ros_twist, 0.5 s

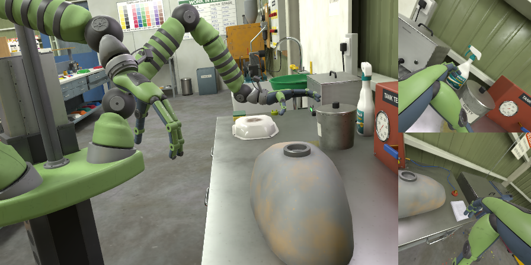R 632 14 1121, 0 0 -100, 100 0 0, 118, tips 15 -28 141, 23 110 144, 6 110 144. L 482 761 1017, 92 -16 -35, -22 -97 -12, 118, tips 15 51 124, 23 -134 127, 6 -134 127. Camera 1218 -343 1331, -75 61 -28, 65 75 -11

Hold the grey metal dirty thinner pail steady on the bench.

right_twist: {linear: {x: 0.000, y: 0.000, z: 0.000}, angular: {x: 0.00, y: 0.00, z: 0.00}}
right_gripper: {position: 0.118}
right_thumb: {thumb_x: 0.000, thumb_y: 0.000, thumb_z: 0.000}
right_index: {index_x: 0.000, index_y: 0.000, index_z: 0.000}
right_middle: {middle_x: 0.000, middle_y: 0.000, middle_z: 0.000}
left_twist: {linear: {x: 0.046, y: 0.041, z: -0.051}, angular: {x: -0.20, y: -0.20, z: 0.24}}
left_gripper: {position: 0.118}
left_thumb: {thumb_x: 0.000, thumb_y: 0.000, thumb_z: 0.000}
left_index: {index_x: 0.000, index_y: 0.000, index_z: 0.000}
left_middle: {middle_x: 0.000, middle_y: 0.000, middle_z: 0.000}
